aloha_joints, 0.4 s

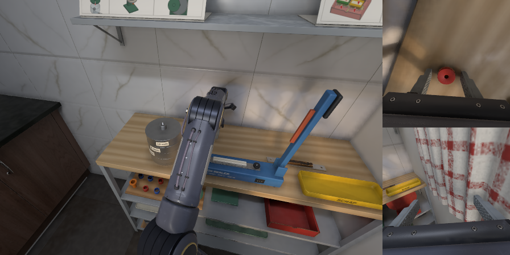R joints 69 -24 -23 124 64 84 60, 234 -432 1105, 96 9 -28, 9 -100 -1, 110. L joints 18 47 -28 52 4 72 118, 538 525 864, 0 0 -100, -44 -90 0, 58. Torso joints 443. Base. Head 52 40. Camera 25 68 1467, 47 60 -64, 79 -62 0
[0.307, 0.827, -0.487, 0.909, 0.071, 1.262, 2.059, 0.53, 1.197, -0.426, -0.404, 2.161, 1.121, 1.468, 1.048, 1.00, 0.443, 0.000, 0.000, 0.000, 0.904, 0.698]

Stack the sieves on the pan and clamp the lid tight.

[0.300, 0.821, -0.489, 0.925, 0.068, 1.244, 2.061, 0.23, 1.197, -0.427, -0.404, 2.161, 1.122, 1.468, 1.048, 1.00, 0.443, 0.000, 0.000, 0.000, 0.902, 0.698]
